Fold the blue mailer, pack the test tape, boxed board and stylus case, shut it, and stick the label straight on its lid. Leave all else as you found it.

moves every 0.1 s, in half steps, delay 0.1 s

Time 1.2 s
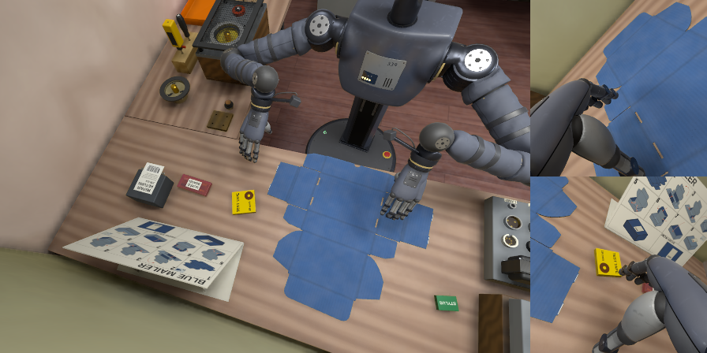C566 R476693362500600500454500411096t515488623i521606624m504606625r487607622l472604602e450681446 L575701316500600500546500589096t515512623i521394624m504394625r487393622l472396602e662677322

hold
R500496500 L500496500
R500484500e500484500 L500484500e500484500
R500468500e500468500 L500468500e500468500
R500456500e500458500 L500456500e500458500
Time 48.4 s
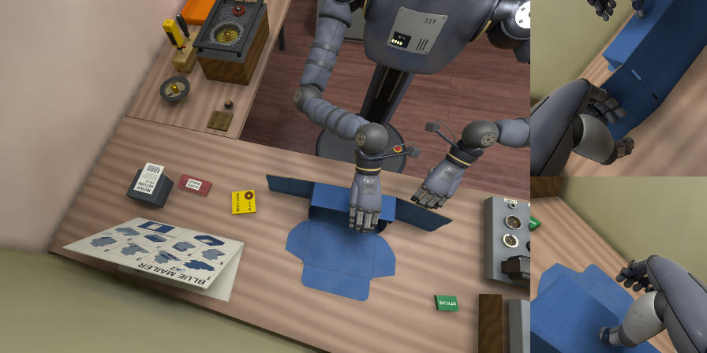C566 R550687299499598480492480402068t514508625i521592626m504591625r488592622l472592608e516681395 L596702316492599490563512577029t515476624i521431626m504432625r488430622l472428610e696655343

Rt503488500 L479494444509520501500m500498500
Rt503486499 L470494448512522503500
Rt504484499 L462496455515522506500
Rt504484498 L455498462517522507500
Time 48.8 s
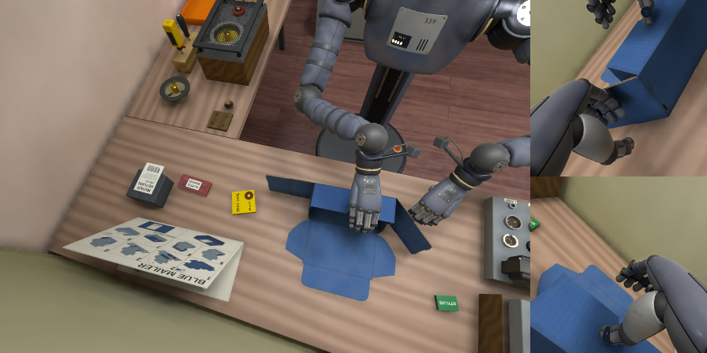C566 R550687299499598479492479402068t514509625i521592626m504591625r488592622l472592608e516681395 L591701305491600499574507567029t515476624i521431626m504432625r488430622l472428610e693654340

Rt504484498 L456498472516520505500m499498501
Rt504485498 L463498481512516503500
Rt504486498 L477500489508510502500m500501500
hold
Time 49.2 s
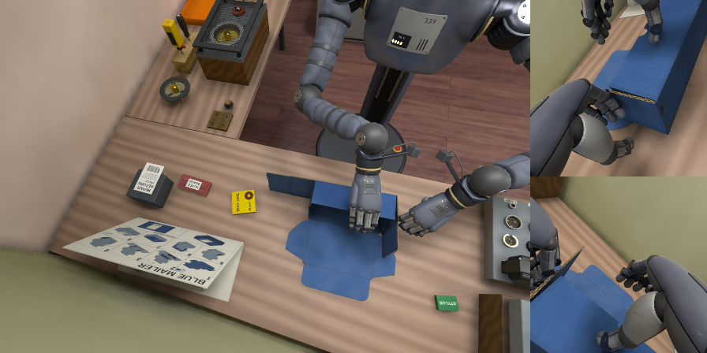C566 R550687299499598480492480402076t515500624i521592626m504591625r488592622l472592608e516681395 L582700301487599511582504557030t515476624i521431626m503429626r488430622l472428610e685654335

hold
Rt503497500
Rt503501501 Li500499499
Rt503505501
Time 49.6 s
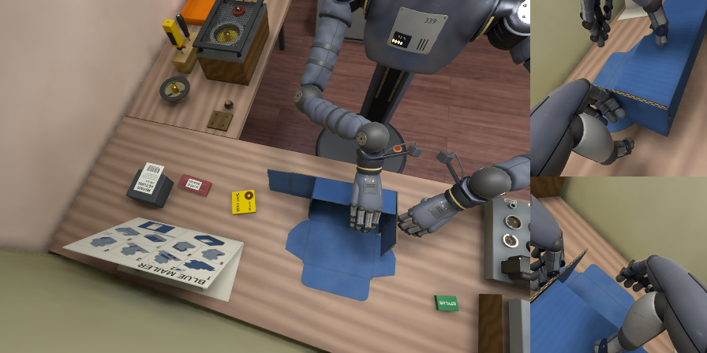C566 R551687300499598481492481402085t516492623i521592626m504591625r488592622l472592608e516680395 L582700301487598512582504557029t515476624i521431626m504431625r488430622l472428610e684654334

Rt502507501
Rt502508501 L496506495i500498500
Rt502507501 L494506494
Rt502505500
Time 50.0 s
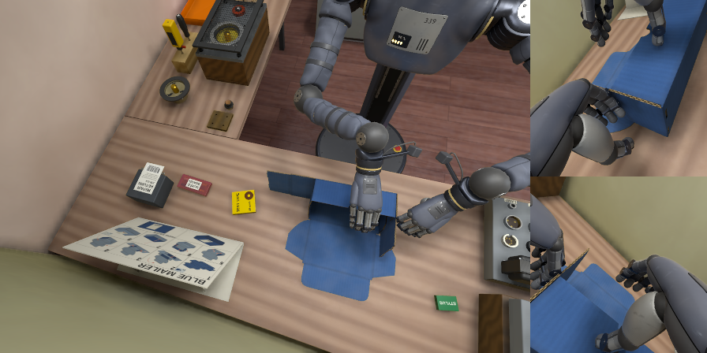C566 R550687300499598481492481402077t515499624i521592626m504591625r488592622l472592608e516680395 L582701300487598512582504557030t515476624i521430625m504431625r488430622l472428610e684655334

Rt503504500 Li501499501
Rt503503500 L498502499
Li501500501
hold
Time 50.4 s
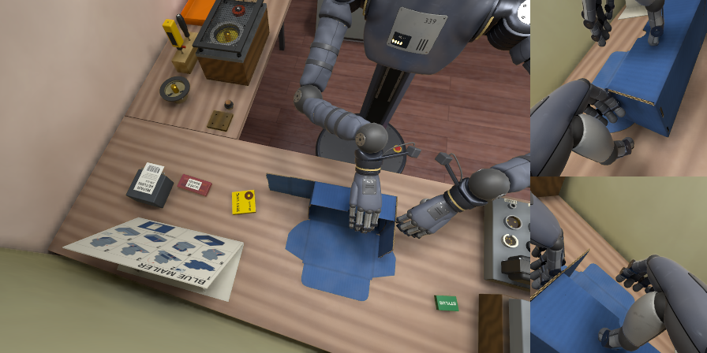C566 R550688300499598481492481402070t515506623i521592626m504591625r488592622l472592608e516681395 L582701300487598512582504557030t515476624i521430626m504431625r488430622l472428610e684655334

Rt503496501
hold
Rt503493501 Li501500500
Rt504492501 L498502496
Rt504491501 L492506491503492502500i500501499
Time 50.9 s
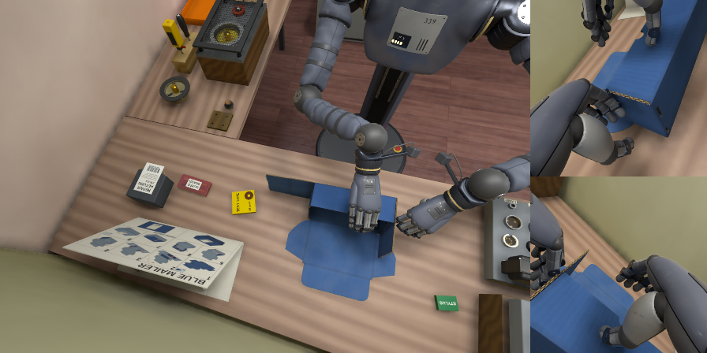C566 R550688299499598480492480402068t515509624i521592626m504591625r488592622l472592608e516681395 L582701300487598512582504557030t515476624i521430626m504431625r488430622l472428610e684655334

Rt504490500 L487510483509484505500
Rt504488500 L482514476512476507500e489504496
Rt505486499 L478518471515472511500t500501500i500497500m500499500l500499500
Rt505485499 L473518471516470512500i500496501
